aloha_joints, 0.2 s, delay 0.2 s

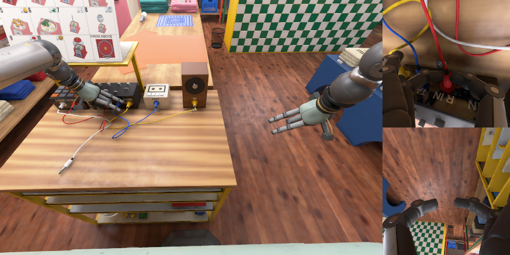R joints 135 70 -132 119 -76 -5 45, 501 -417 101, 31 -12 -94, 1 99 -12, 25, tips 0 -22 128, 23 102 129, 0 20 131, -23 102 129. L joints 102 40 -123 52 -59 39 12, 688 386 34, 15 -33 -93, 17 94 -30, 6, tips 0 14 128, 23 -78 145, 0 -10 130, -23 -84 143. Torso joints 619. Base. Camera 127 -2 542, 65 -1 -76, -2 -100 0
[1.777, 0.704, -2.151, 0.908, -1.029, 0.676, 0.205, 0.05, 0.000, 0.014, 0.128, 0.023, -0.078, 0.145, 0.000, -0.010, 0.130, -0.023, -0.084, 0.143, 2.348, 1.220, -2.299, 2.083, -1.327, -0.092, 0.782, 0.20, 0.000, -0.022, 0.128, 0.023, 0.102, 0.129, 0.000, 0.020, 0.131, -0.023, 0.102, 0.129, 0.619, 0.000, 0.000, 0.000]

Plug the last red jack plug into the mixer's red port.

[1.789, 0.736, -2.132, 0.964, -1.025, 0.642, 0.208, 0.06, 0.000, 0.016, 0.128, 0.023, -0.078, 0.145, 0.000, -0.010, 0.130, -0.023, -0.085, 0.143, 2.352, 1.225, -2.298, 2.088, -1.330, -0.093, 0.783, 0.20, 0.000, -0.023, 0.129, 0.023, 0.102, 0.129, 0.000, 0.021, 0.131, -0.023, 0.102, 0.129, 0.619, 0.001, 0.000, -0.002]
